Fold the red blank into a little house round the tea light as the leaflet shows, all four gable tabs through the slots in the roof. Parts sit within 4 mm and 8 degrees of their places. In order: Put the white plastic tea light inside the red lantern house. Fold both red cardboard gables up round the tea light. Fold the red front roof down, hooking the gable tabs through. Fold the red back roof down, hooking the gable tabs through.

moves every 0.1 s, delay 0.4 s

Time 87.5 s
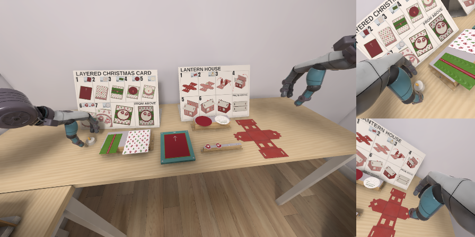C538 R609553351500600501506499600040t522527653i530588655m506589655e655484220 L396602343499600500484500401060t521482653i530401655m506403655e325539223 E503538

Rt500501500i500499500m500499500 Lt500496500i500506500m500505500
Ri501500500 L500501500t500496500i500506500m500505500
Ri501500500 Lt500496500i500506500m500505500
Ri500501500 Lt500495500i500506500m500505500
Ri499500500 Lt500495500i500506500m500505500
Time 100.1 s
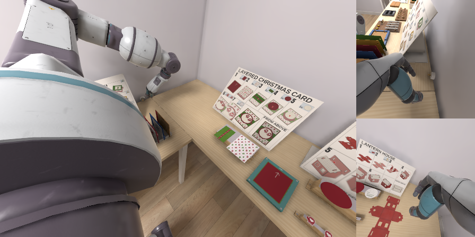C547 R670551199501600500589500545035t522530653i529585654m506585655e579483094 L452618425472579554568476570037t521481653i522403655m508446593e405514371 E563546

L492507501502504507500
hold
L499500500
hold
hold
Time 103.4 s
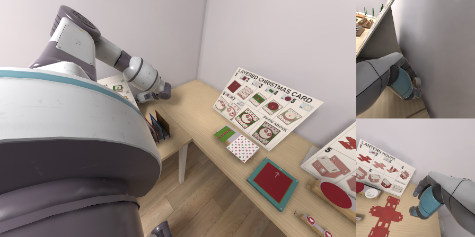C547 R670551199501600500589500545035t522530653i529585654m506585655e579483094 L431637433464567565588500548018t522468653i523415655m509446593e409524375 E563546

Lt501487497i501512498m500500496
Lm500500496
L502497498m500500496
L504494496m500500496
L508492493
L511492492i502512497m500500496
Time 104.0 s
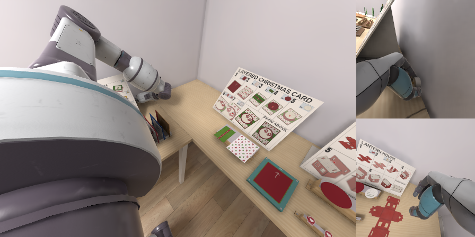C547 R670551199501600500589500545035t522530653i529585654m506585655e579483094 L431637433464567565588500548016t521467653i523416654m509445587e409524375 E563546

L516491490
L520490490
L526492490m500499498
L529493492
L526495494
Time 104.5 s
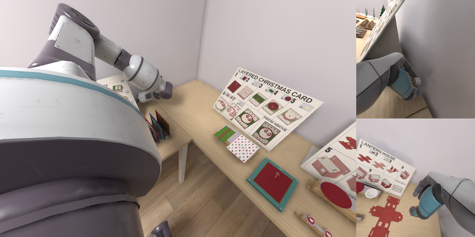C547 R670551199501600500589500545035t522530653i529585654m506585655e579483094 L434634430464567565588500548016t521467653i523416654m509445581e409522375 E563546

L521497495
L512498498
hold
hold
hold
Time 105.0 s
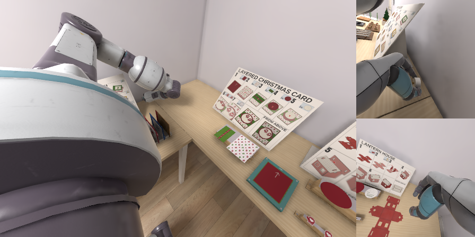C547 R670551199501600500589500545035t522530653i529585654m506585655e579483094 L447630426464567565588500548017t521467653i523416654m509444578e410530376 E563546

L505499499499498498500
L511498498497497495500
L520496497495494490500
L527494496493492486500
L537491495491490482500
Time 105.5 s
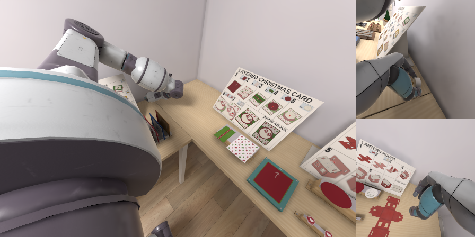C547 R670551199501600500589499545035t522530653i529585654m506585655e579483094 L450630425464568564587500549017t521467653i523416654m509444578e410531376 E563546

L544491493489488478500
L550490491487486476500
L553490490487486475500
L555491488487486474500
L556491485487487474500
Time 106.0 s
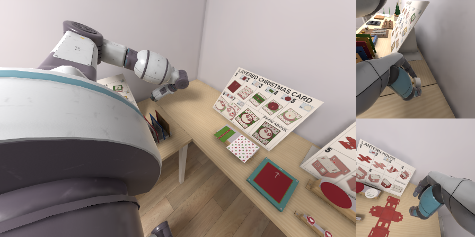C547 R670551199501600500589500545035t522530653i529585654m506585655e579483094 L466627422475583550576485563017t521467653i523416654m509444578e410533376 E563546

L558491482487487475500
L559492479487487476500
L560493478488487476500
L559493477489488476500
L558494475489488477500
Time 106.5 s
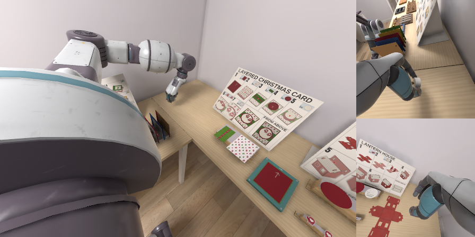C547 R670551199501600500589500545035t522530653i529585654m506585655e579483094 L495623414505596527549474583017t521467653i523416654m509444578e412538377 E563546

L556495474489488477500
L553497474489489478500
L550498476489489479500
L546500477490490480500
L543502478491490481500e501505500
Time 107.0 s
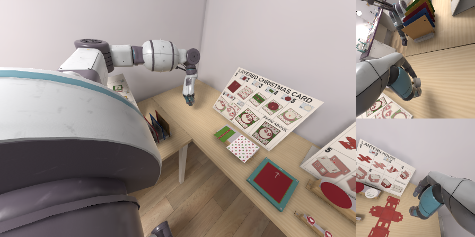C547 R670551199501600500589500545035t522530653i529585654m506585655e579483094 L527620401537592514518478596017t521467653i523416654m509444578e415545378 E563546

L539502479492491483500e501505500
L536502481493493485500e505509501
L529503484495495488500e503511500
L523503487496496491500
L516502491497497494500
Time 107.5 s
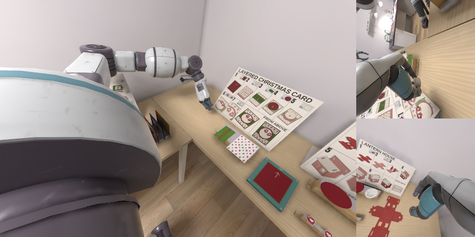C547 R670551199501600500589500545035t522530653i529585654m506585655e579483094 L551619389562578509495492600017t521467653i523416654m509444578e417549379 E563546

L511501494
Lt502487497
L502501498500500499500
hold
hold
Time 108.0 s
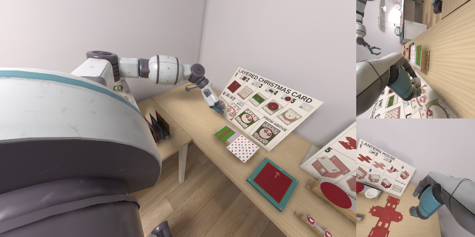C547 R670551199501600500589500545035t522530653i529585654m506585655e579483094 L563619384572569509488500599017t521467653i523416654m509444578e419555379 E563546

E498500
E484499
E458497
E424495
E391493
E366491
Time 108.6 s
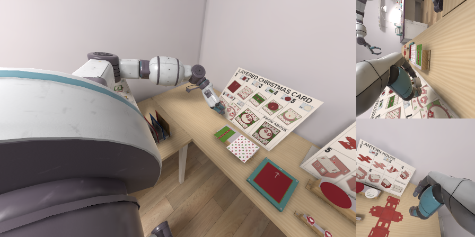C547 R670551200501600500589499546035t522530653i529585654m506585655e579483095 L563620383572569509488500599017t522467653i523416654m509444578e418555379 E563546

E352490
E350490
E361491
E384492
E417494
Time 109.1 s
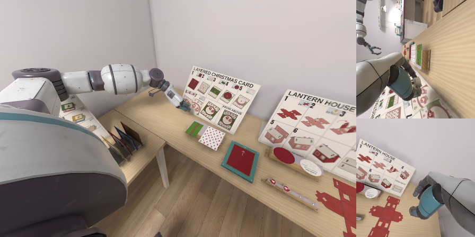C545 R665551279501600500559500581035t522530653i529585654m506585655e630483145 L486620395560569541445500583017t522467653i523416654m509444578e359556326 E536544

hold
hold
hold
hold
hold
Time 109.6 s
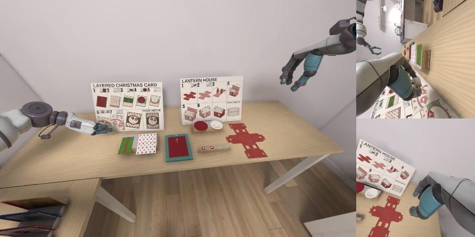C542 R602552367500600500500500600035t522530653i529585654m506585655e654484239 L389621355525569568406500534017t522467653i523416654m509444578e328557224 E500541

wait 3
R501500499
R504500499
R509500498500499500500
R513501497500498500500e505506493
R516502496500498499500e506507491
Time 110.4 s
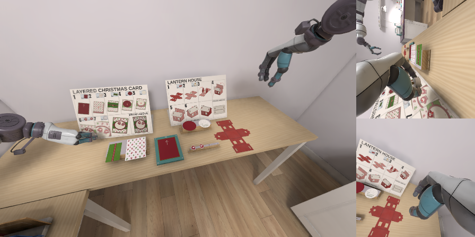C542 R595553371500600501495500600035t522530653i529585654m506585655e653485245 L383621350521569569405500530017t522467653i523416654m509444578e328557216 E497541

R519502495500498499500e508510490
R522502495500497499500e510512488
R525504494500497499500e510513486
R527506492499497500500e510515485
R528508491499497500500e511518485
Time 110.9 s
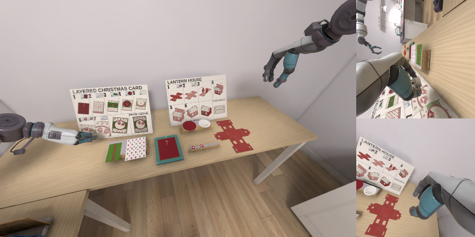C542 R602553370501600501493499600035t522530653i529585654m506585655e656488241 L383621350522569569405500530017t522467653i523416654m509444578e328557216 E497541

R529509490499497500500e512520485
R529512489499497500500e512523485
R528515489498496500500e511523485
R527518489498495501500e510525487
R525519489498494501500e510528488
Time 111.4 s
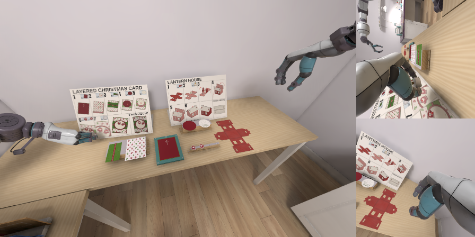C542 R616556366502600500487500599035t522530653i529585654m506585655e662497234 L383621350522569570405500530017t522467653i523416654m509444578e328557216 E497541

R522522489498493501500e510531489
R518525489498492502500e509532491
R515527491499491503500e508534493
R510529493499490503500e507537496
R505530495499489503500e505537501
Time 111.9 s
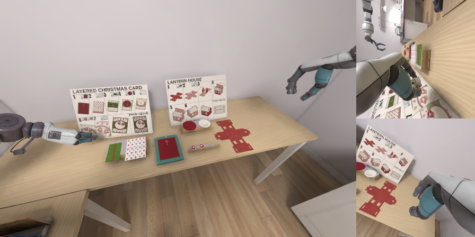C542 R629565360500600498478502597035t522530653i529585654m506585655e668512227 L383621350522569570405500530017t522467653i523416654m509444578e328557216 E497541

R500531497500487502500e503537505
R494532499500486503500e502539507
R489531501501485503500e501542510
R484529504502484504500e499540513
R479530505502483504500e497539516
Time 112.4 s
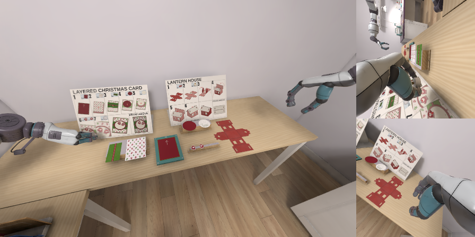C542 R633580356495600496459502591035t522530653i529585654m506585655e671530225 L383621350521569569405500530017t522467653i523416654m509444578e328557216 E497541

R474528508502483504500e495537520
R470526509502483504500e493535523
R468522509502484503500e491531525
R467521508502484503500e490527527
R465518509502484503500e490522526
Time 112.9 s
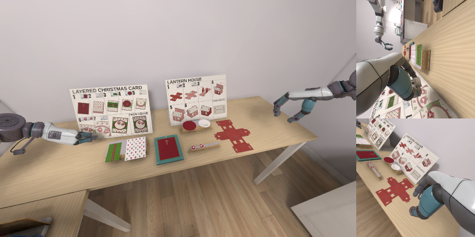C542 R624595358490599497435496576035t522530653i529585654m506585655e670550232 L383621350521569569405500530017t522467653i523416654m509444578e328557216 E497541

R464515509502484503500e489519528
R463512509502484503500e488517529
R464510509502484502500e487514529
R464508508502484502500e487512528
R465505508503485502500e487509528
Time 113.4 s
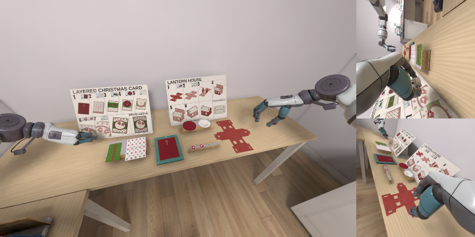C542 R607606363485599497416489554035t522530653i529585654m506585655e665564246 L383621350521569569405500530017t522467653i523416654m509444578e328557216 E497541

R466504507503486501500e487507527
R467502507503487501500e487505526
R469501506503487501500e487503525
R472501506503488501500e488502522
R475499505502489501500e488500522
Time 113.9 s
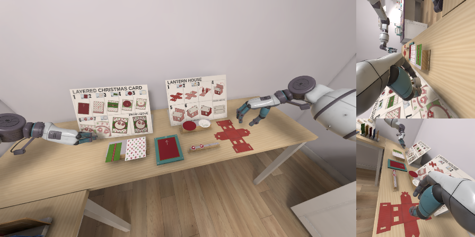C542 R588610367483599497405485528035t522530653i529585654m506585655e658569260 L383621350521569569405500530017t522467653i523416654m509444578e328557216 E497541

R477499504502490501500e489499520
R480498504502491500500e491499515
R483498503502493500500e492499514
R486499502502494500500e494497511
R489499502501495500500
